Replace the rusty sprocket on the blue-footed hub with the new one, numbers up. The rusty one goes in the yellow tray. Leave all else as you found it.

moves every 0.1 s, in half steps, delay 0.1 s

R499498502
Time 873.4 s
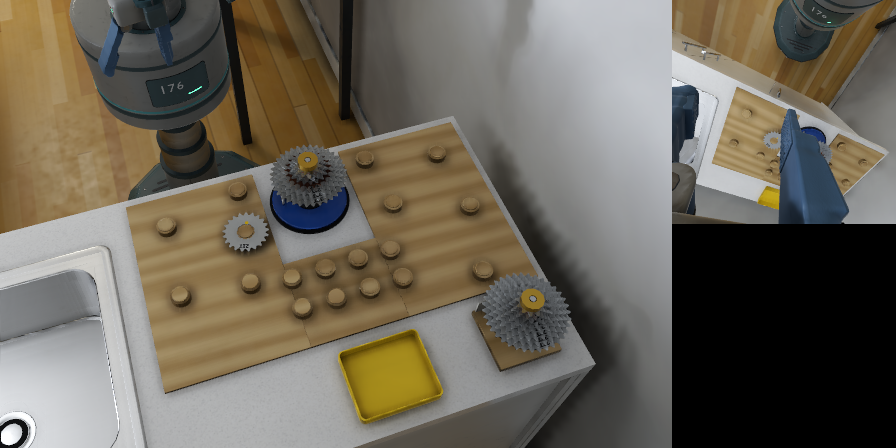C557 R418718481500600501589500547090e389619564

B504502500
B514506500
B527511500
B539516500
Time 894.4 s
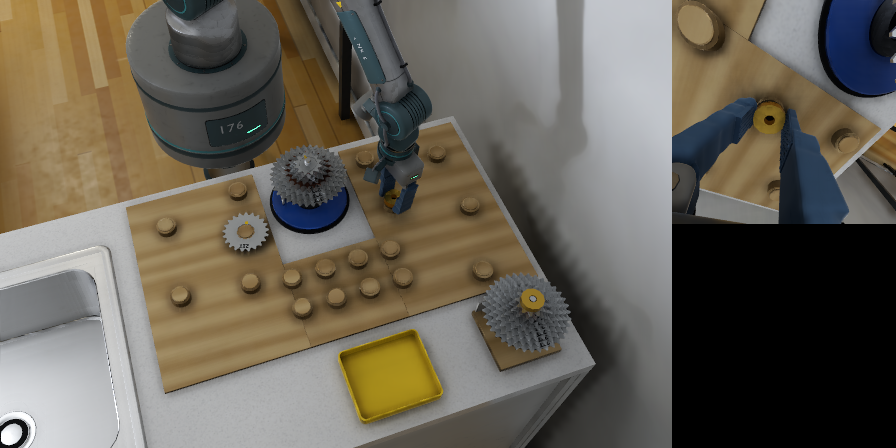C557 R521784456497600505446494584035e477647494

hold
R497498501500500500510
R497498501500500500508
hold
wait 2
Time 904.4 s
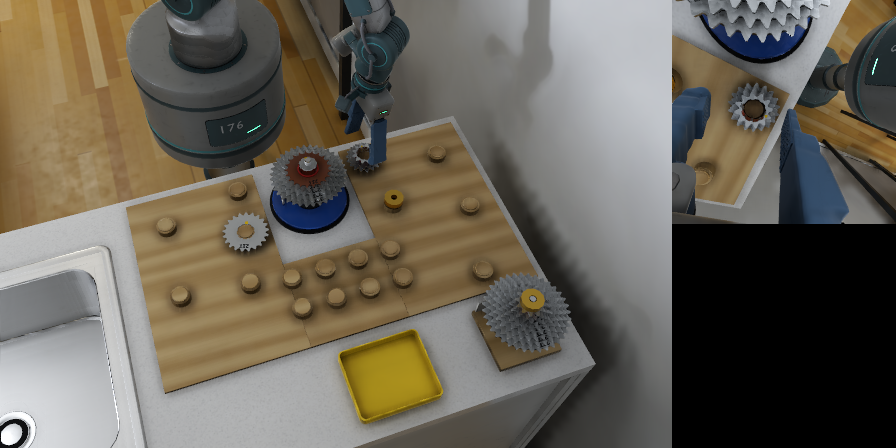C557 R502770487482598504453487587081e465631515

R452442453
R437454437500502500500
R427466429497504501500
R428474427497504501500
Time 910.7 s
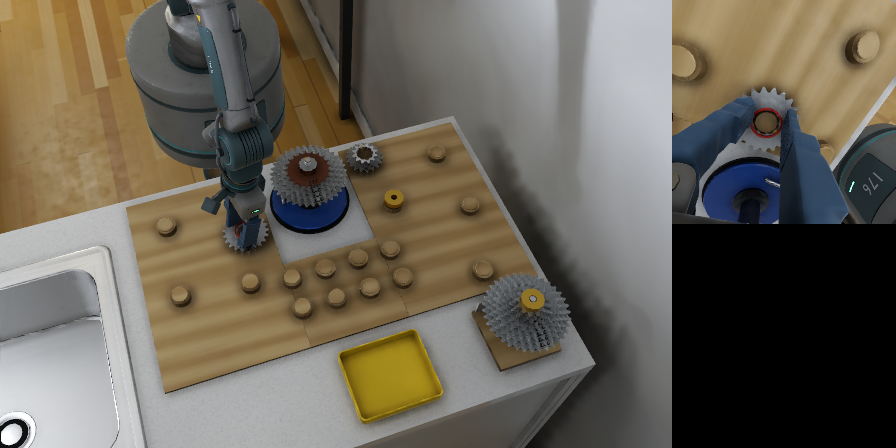C557 R445783436483599503449489585037e442639483

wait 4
R501498503
hold
hold
R501498503500500500510
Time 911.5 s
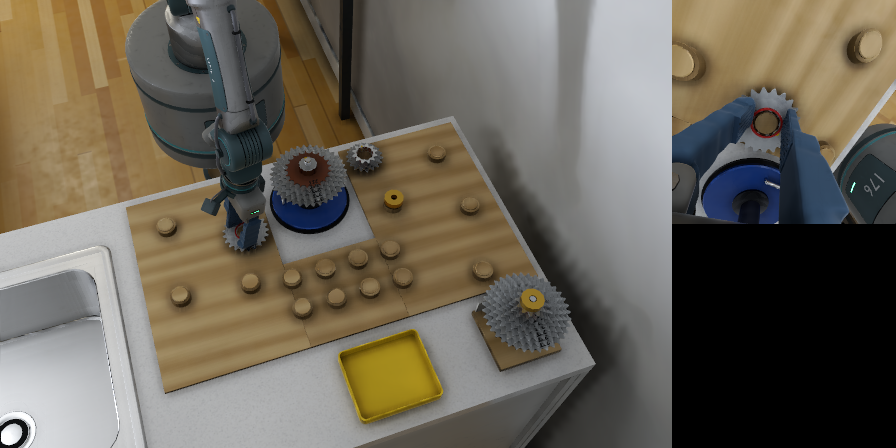C557 R445783436483599502449489585037e442639483

R501498503500500500508
hold
hold
R499498502
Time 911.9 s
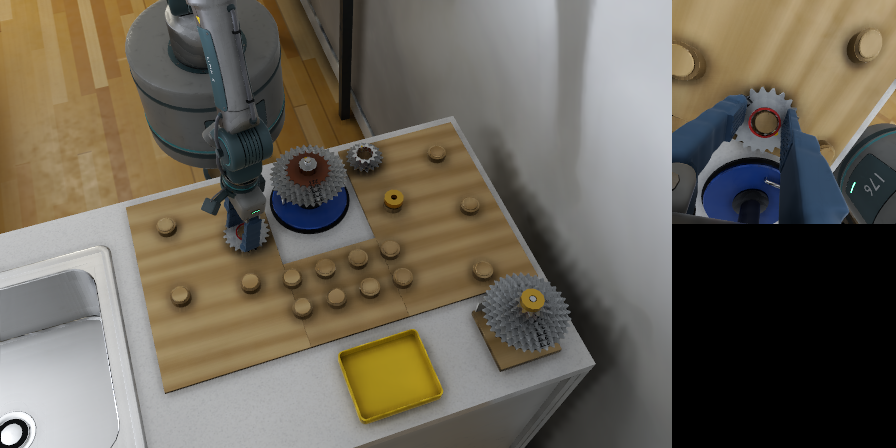C557 R446783436483599502449489585045e442639483

R497484505
R497466505
R499434506
R503410506500504500500
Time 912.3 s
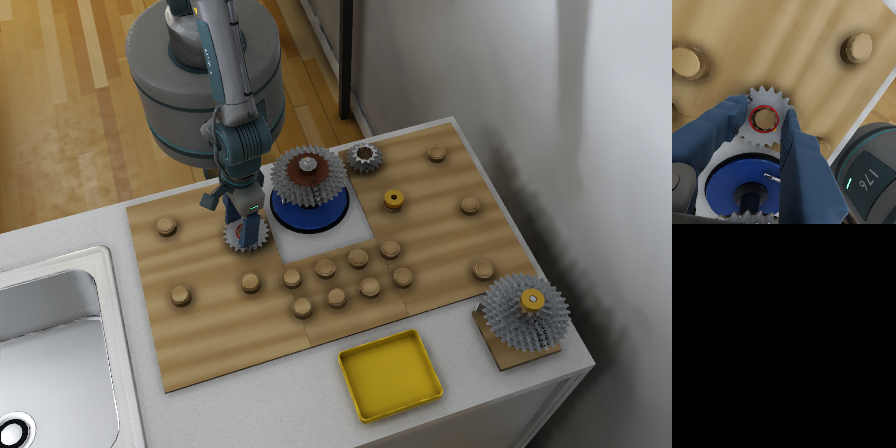C557 R445776437483599502449489585045e440635488

R519406515502520496500
R539418525506540494540
R559436534507558490540
R572452541507570486540
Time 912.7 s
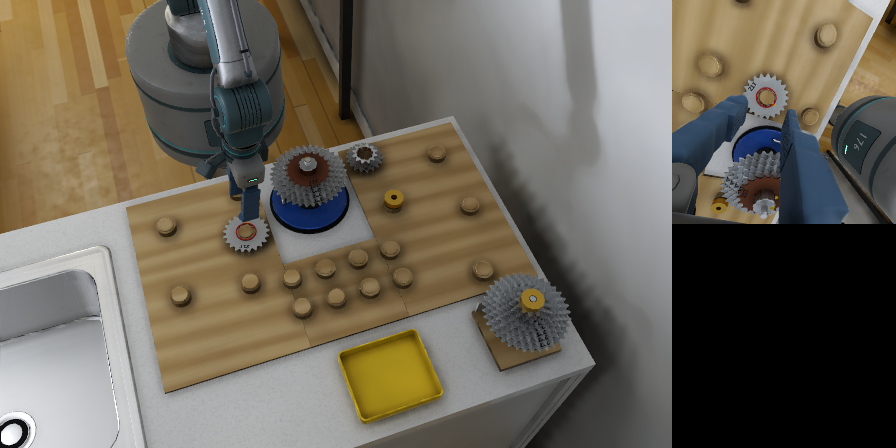C557 R453759441489599509473489596061e438628500

R580464545506576483529
R581472545503578482500
R581478542501578482500
R581482539500580480500
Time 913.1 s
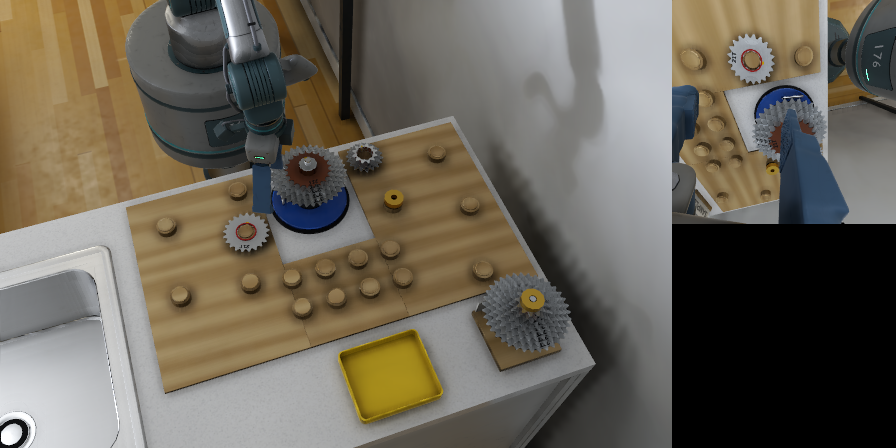C557 R470752450507599512528487595090e438625508

R581486537496580480500
R579492535493578481500
R574506532492574484500
R562520526491564486500
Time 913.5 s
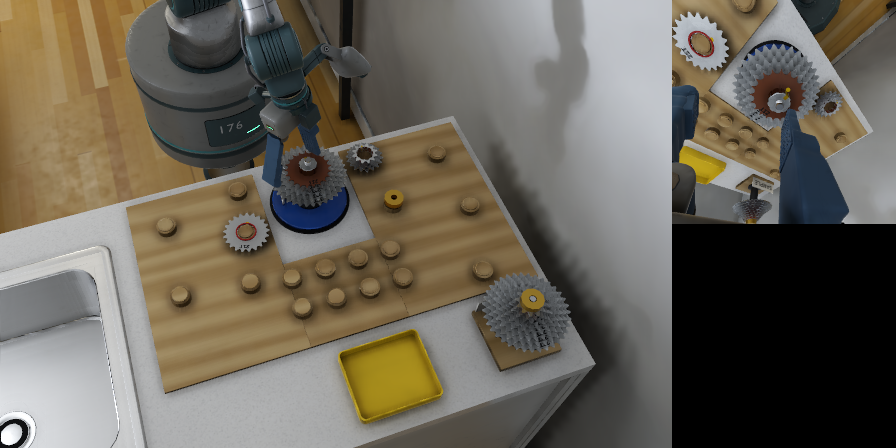C557 R487752457522598498574485565090e438622517

R539528516492542490500
R518528509496520494500
R505518504499508497500
hold
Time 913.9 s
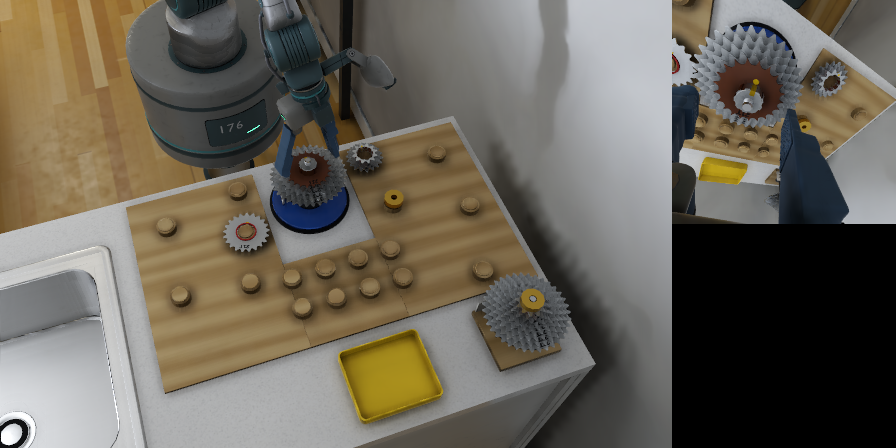C557 R493757459524597490586484549090e441623517

hold
hold
hold
hold
R498508499
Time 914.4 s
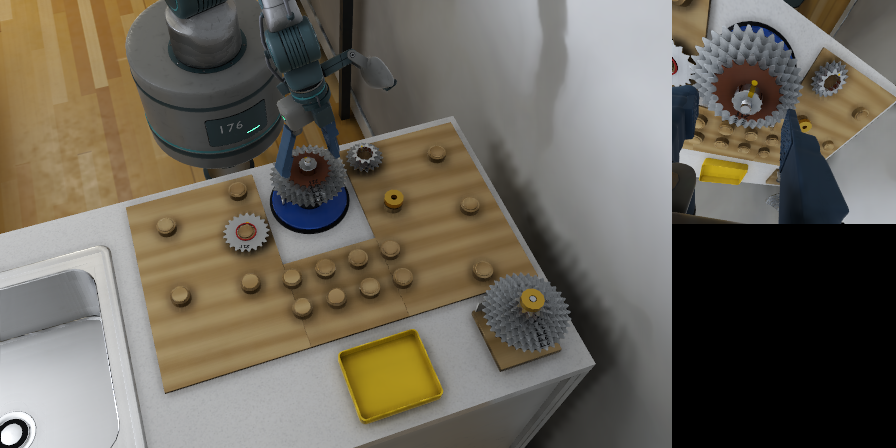C557 R493757460524596490586483549090e441623517

R498518499
R498524499
R498522499
R496516500
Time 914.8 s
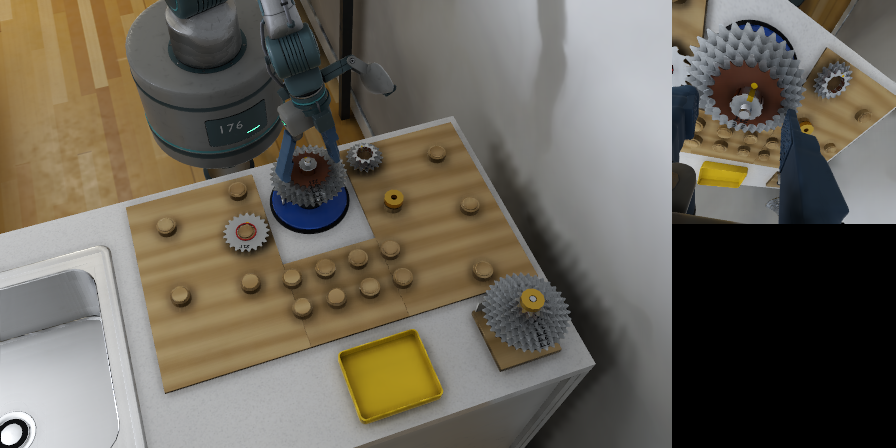C557 R492762459524597490586484549090e444625513

R496506500
R497500501
hold
R498498499501500498490
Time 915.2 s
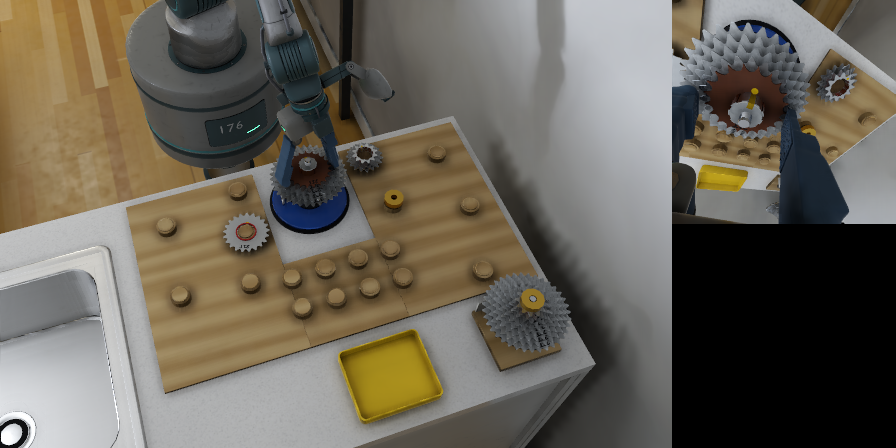C557 R492763459524596490586483549090e444625512

hold
hold
hold
hold
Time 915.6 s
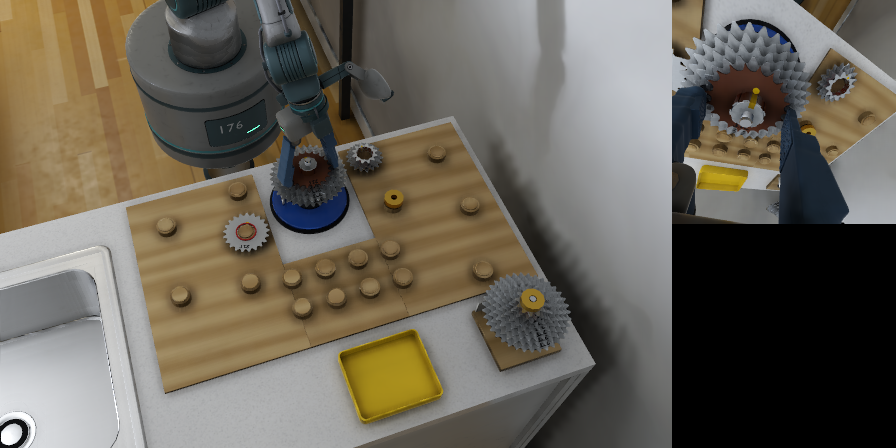C557 R492763459525596490586483549084e444625512

R499500502500500500494
hold
hold
R499488502
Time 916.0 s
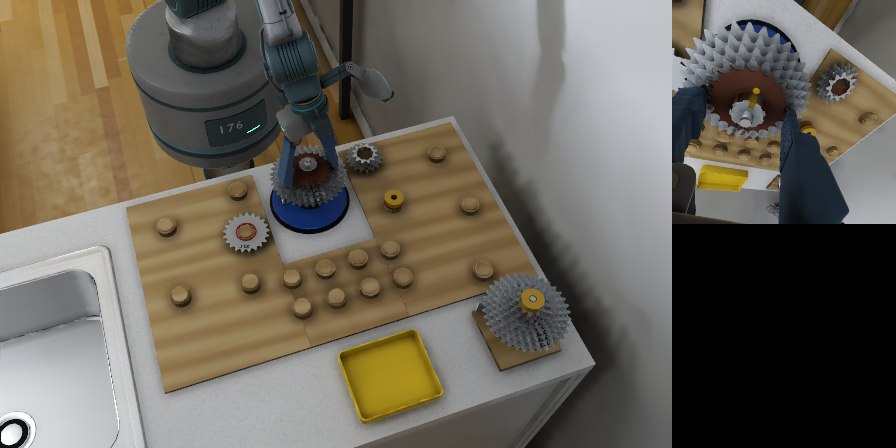C557 R492763459524596490586483549084e444625512

R499478504
R499470504
R499468502
R499466502
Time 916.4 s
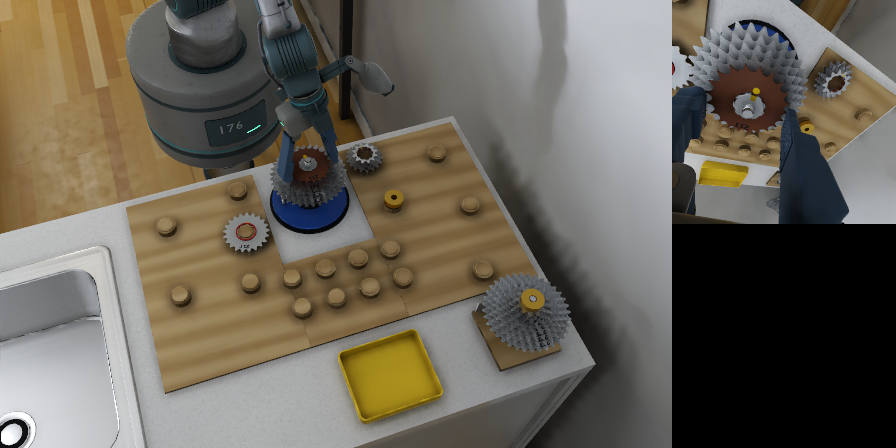C557 R492758459525596490586483549084e442623516

R500466500
R505470487
R511478468500502500500
R523490442500504500500
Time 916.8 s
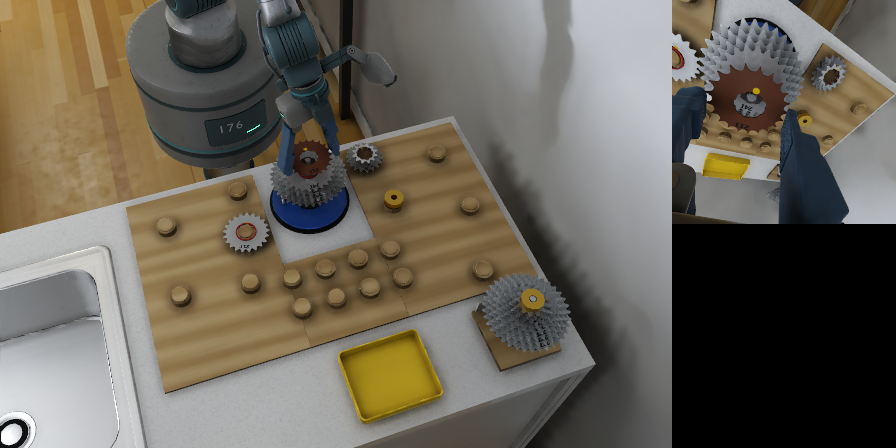C557 R493752455525596490586483548084e440623517

R532500420498506499500
R537510403498508499500
R541516394498510499500
R543520390498510499500
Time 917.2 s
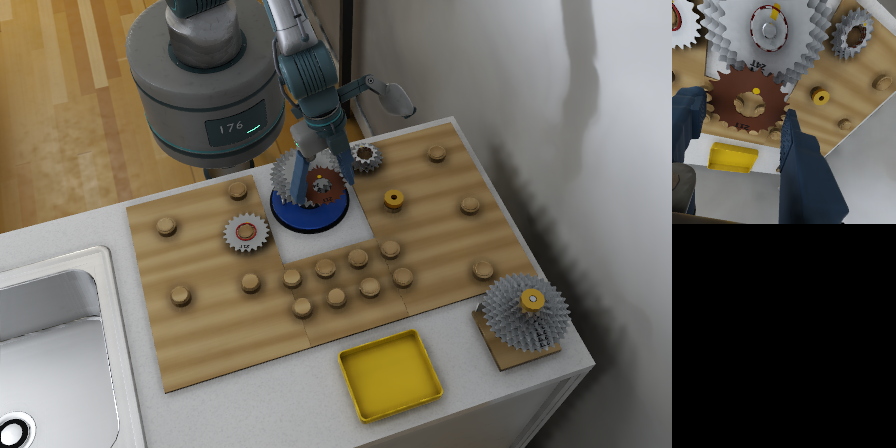C557 R502754435524597489589483543084e448629502

R542520391498510499500
R542518391496510499500
R544518392496508499500
R544520391498508500500
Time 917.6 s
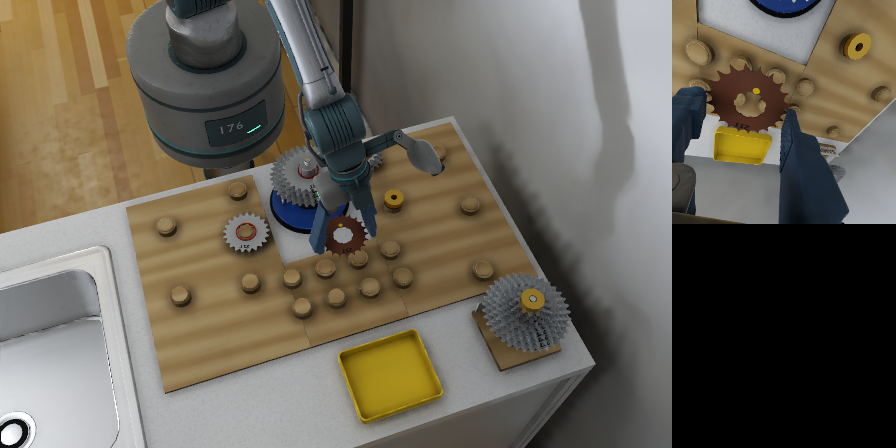C557 R511759411523597488591483537084e457642486

R543520391498510500500
R541520390496510497500
R542518390496510497500
R543520392496510497500
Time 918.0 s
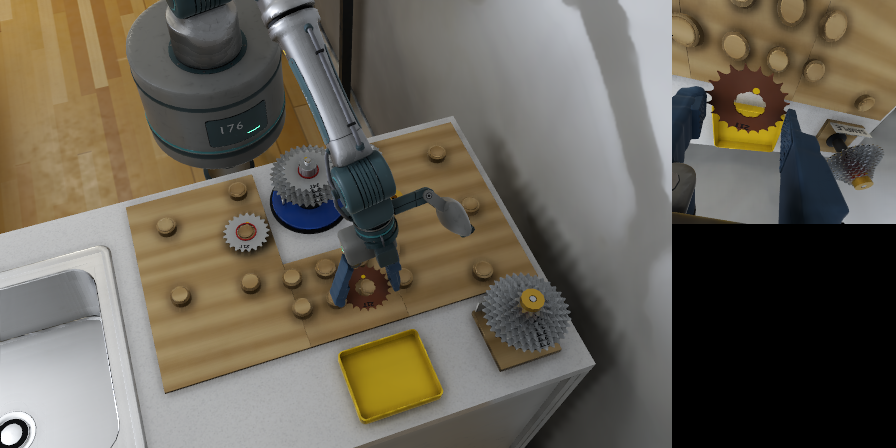C557 R521764386522597486594483530084e464660470

R542524395496508499500
R538528408496508499500
R529528427498506498500
R517526458498504498500
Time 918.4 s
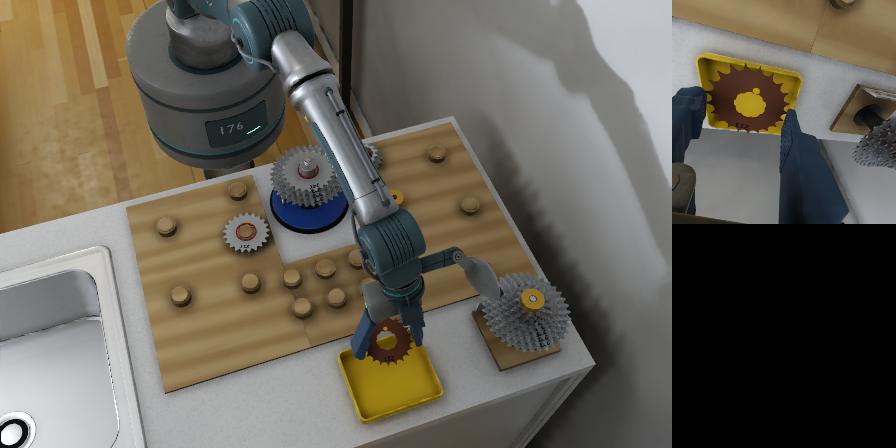C557 R529771366521597485595483525084e470687457

R508520483
R502508496
hold
hold
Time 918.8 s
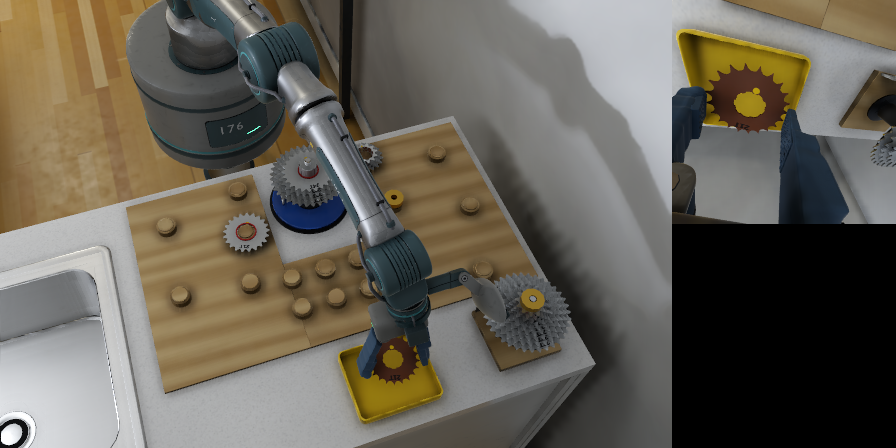C557 R530774363521596484595483524084e471693456

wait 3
R496496506
hold
R498496504
hold
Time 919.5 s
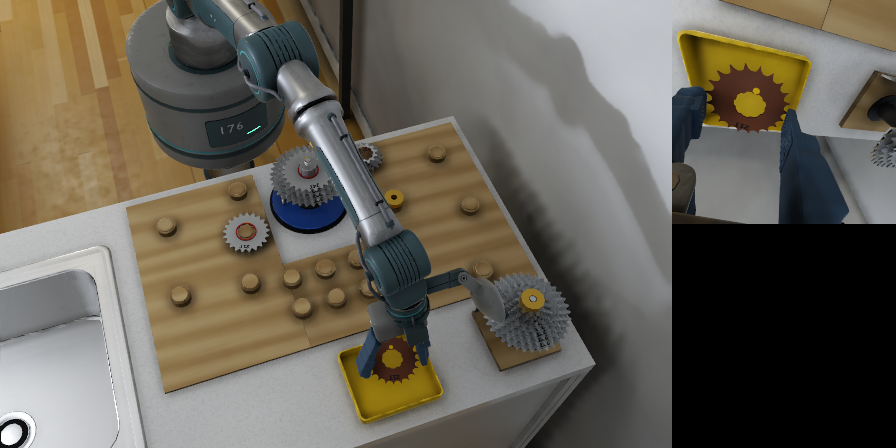C557 R530774363521596484595483524084e471692456

hold
R498506502
R500516502
R502534500
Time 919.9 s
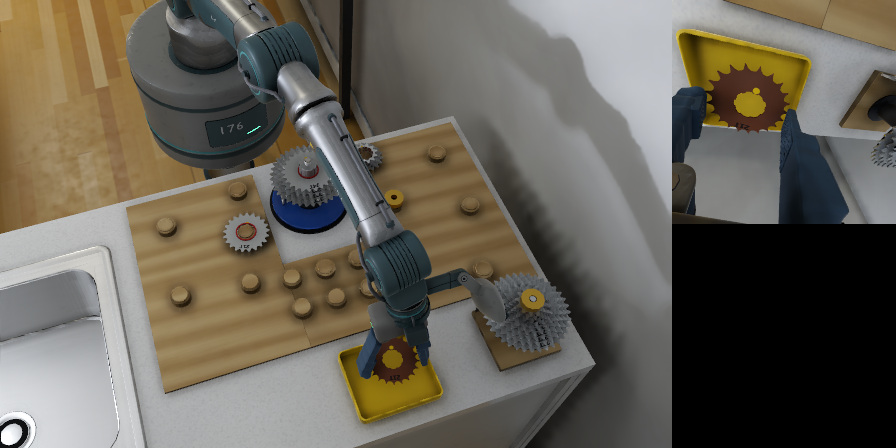C557 R530775363521596484595483524084e471694455

R502544498498500500500
R500544500
R498534502
R498522504
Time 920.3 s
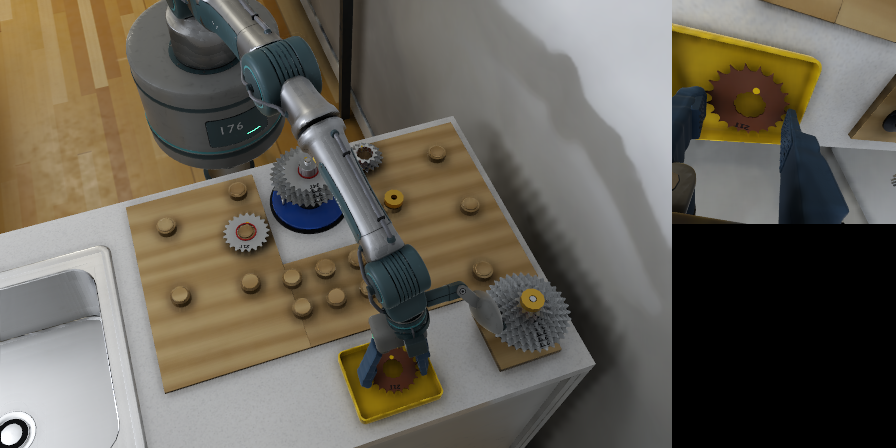C557 R531785362521596484595483525084e472700454

R498512504
R498504504
hold
hold
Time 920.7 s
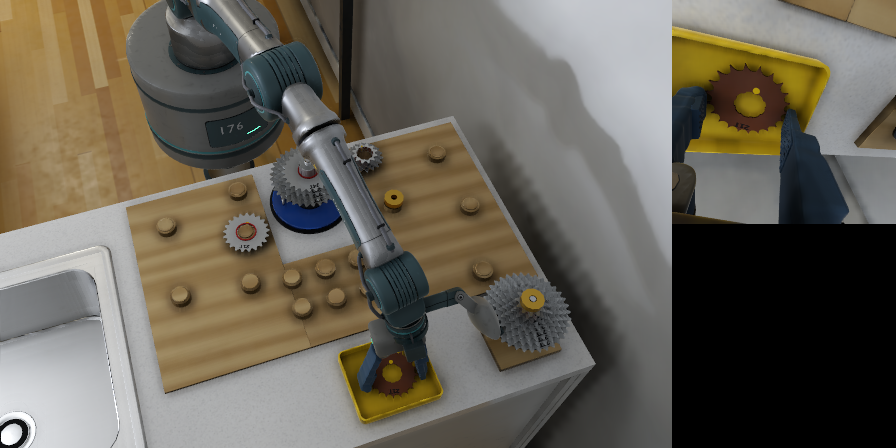C557 R531788362521596483595483525084e472702454

R498498506500500500510
hold
hold
hold
R500490504
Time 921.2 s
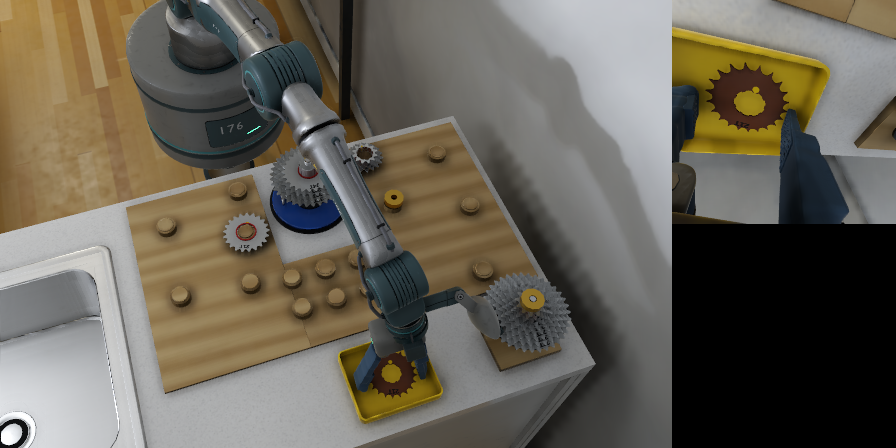C557 R531788362521596483595483525090e472701454

R502476504
R500460504
R496448506
R482450521502492500500
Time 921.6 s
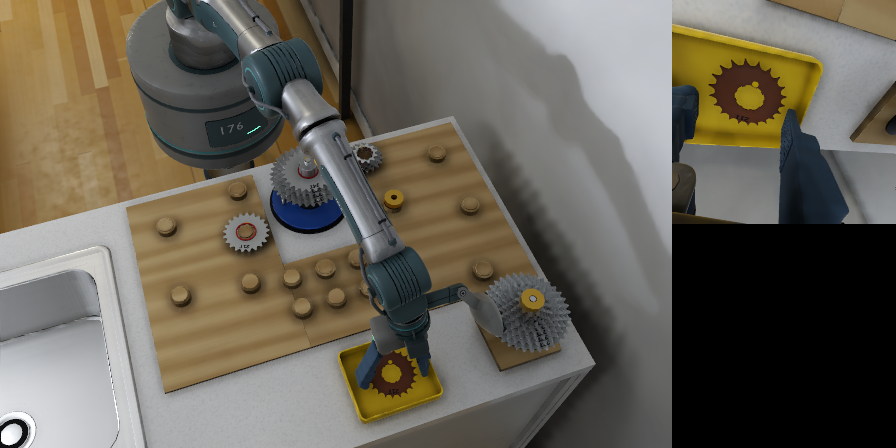C557 R531782362521596483595483525090e472697455

R463458541504480500500
R443470562508470503500
R428478576510462503500
R422486583509458504500
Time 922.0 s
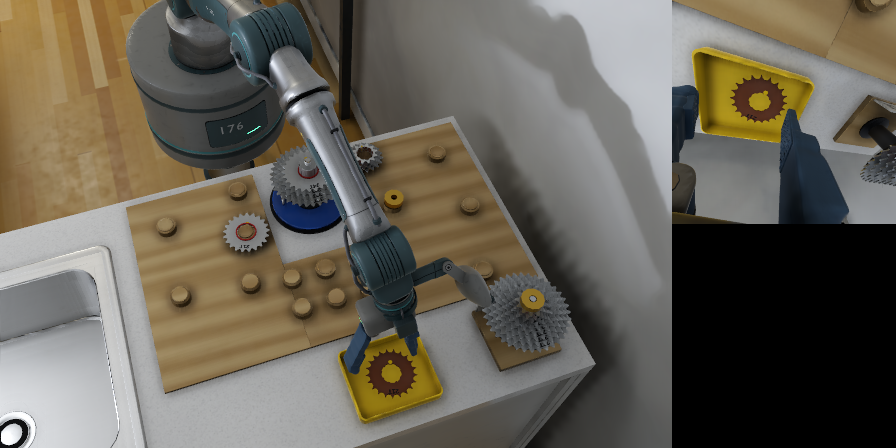C557 R522775372522597490590483540090e465677459

R420490584511458505500
R421492585510458508500
R419492583509456509500
R419492584511456509500
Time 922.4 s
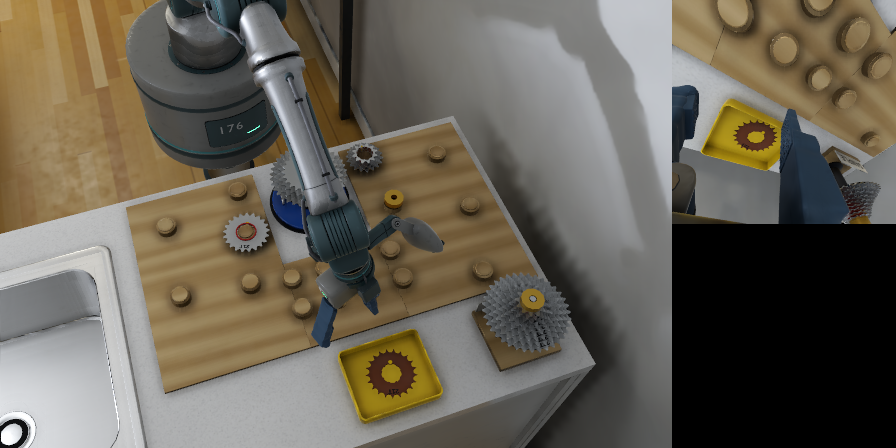C557 R505773390520598502574483565090e457661466

R417494583510458510500
R416494581508458509500
R419492580507458510500
R419492581507456512500
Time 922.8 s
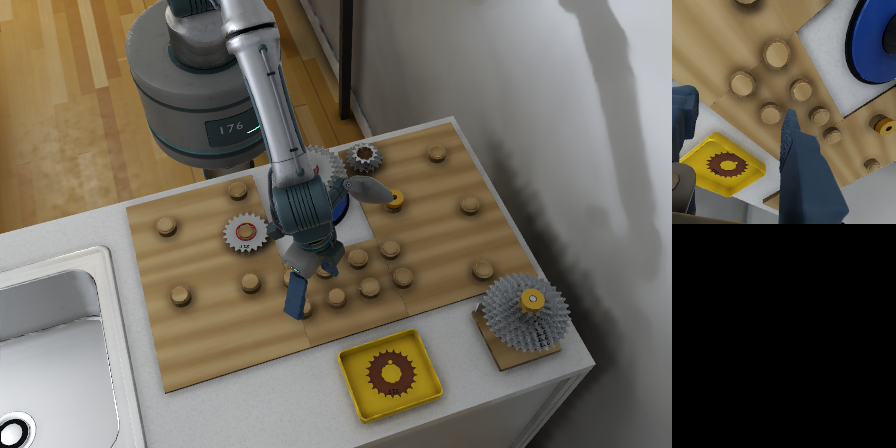C557 R487772408512599512550483585090e451650472

R417492580506456513500
R417494580506458510500
R418494579505458511500
R418496576503458514500
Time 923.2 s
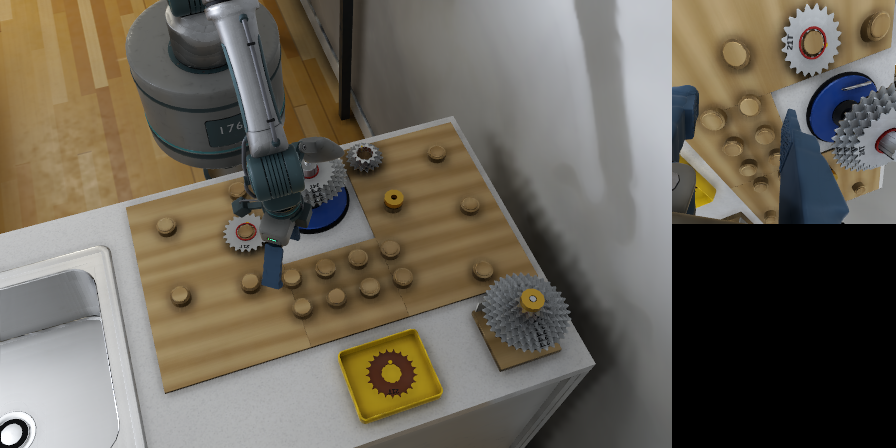C557 R469771425501599517522483596090e445641481

R418498576502458514500
R423510571502460512500
R431526561501464510500
R450534542500474508500
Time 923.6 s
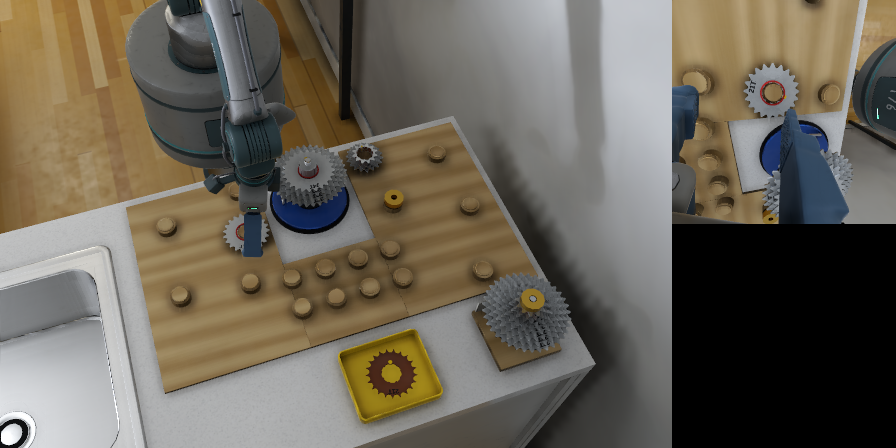C557 R452772441488598516493483598090e441635488

R474536524500486506500
R491526509
R498510504
hold
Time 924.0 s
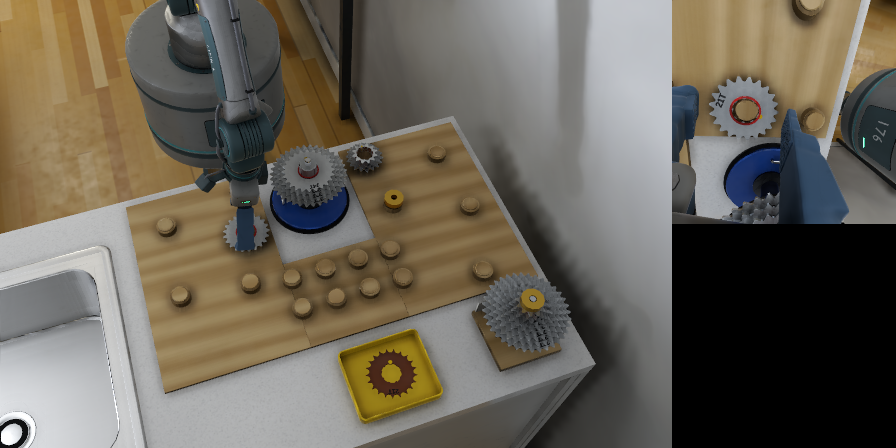C557 R447779445484598514485483597090e442637486

hold
R500498502
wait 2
R502500500
hold
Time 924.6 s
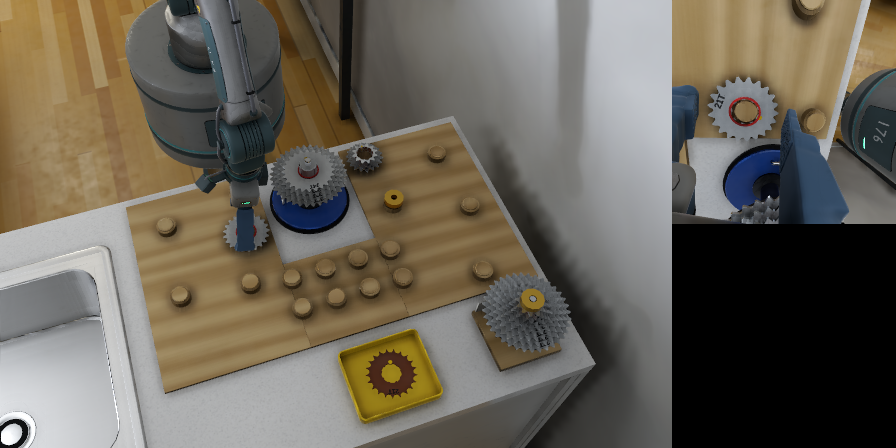C557 R447779445483598515485483597090e442637486

hold
hold
R500508502
R502520500
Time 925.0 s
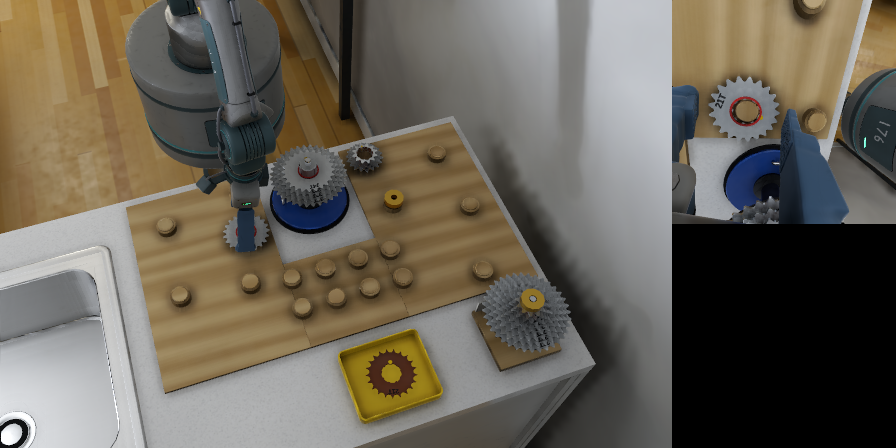C557 R447779445483598514485483597090e442638485

R502524500
R502522500
R500512500
R500502498
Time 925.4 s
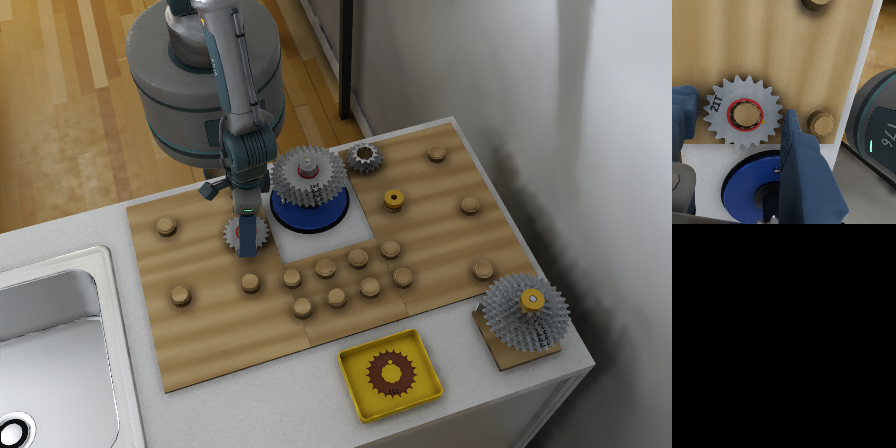C557 R448785444483597515485483597090e443641481

hold
hold
R500498502500500500490
hold
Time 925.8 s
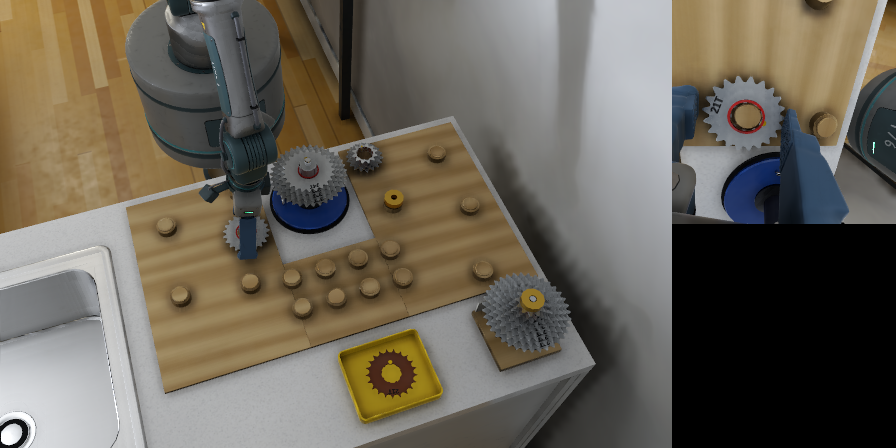C557 R448785444483598515485483597089e443641481

hold
hold
hold
R500498502500500500492
hold
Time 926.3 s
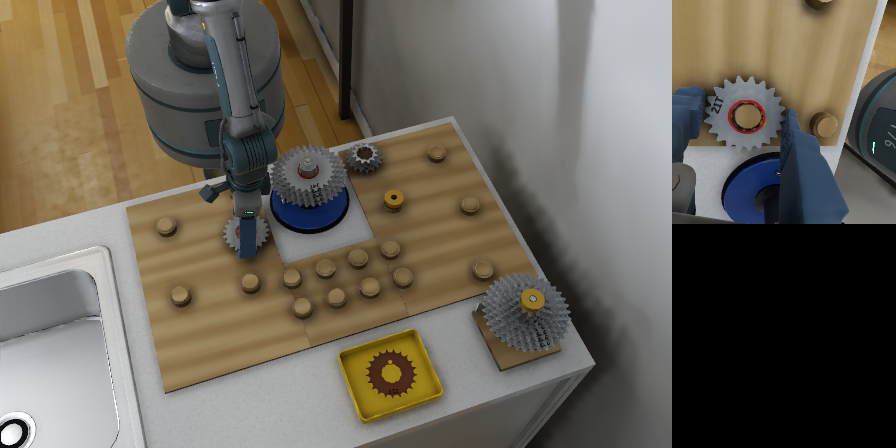C557 R448785444483598515485483597085e443641481

hold
R500490502
R500476502
R502454502
R504434506
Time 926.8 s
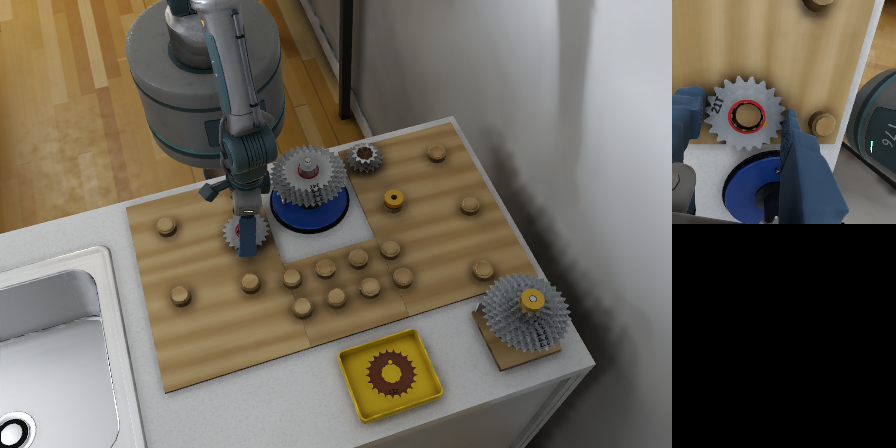C557 R448782444483597515485483597085e442638484

R513416513500496500500
R521406520500492500500
R534410527500486500500
R544422535500482500500
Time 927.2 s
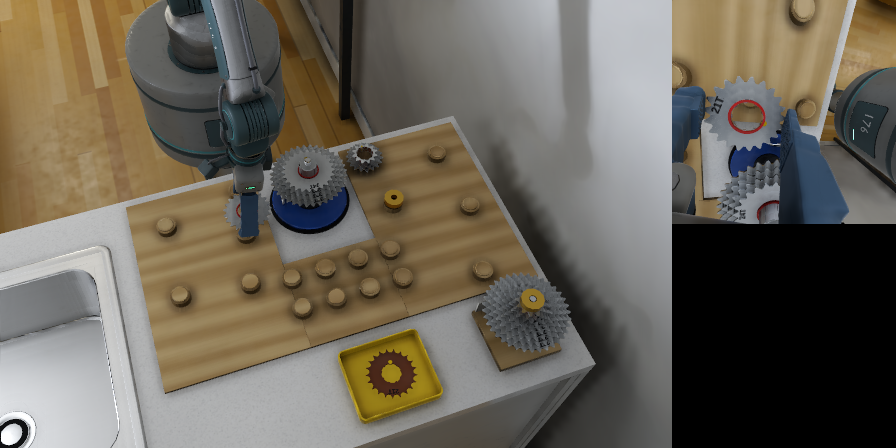C557 R451764447483598513481483597085e440629499

R558436545502478500500
R567448553502476500500
R568464554502476500500
R561478550501476498500
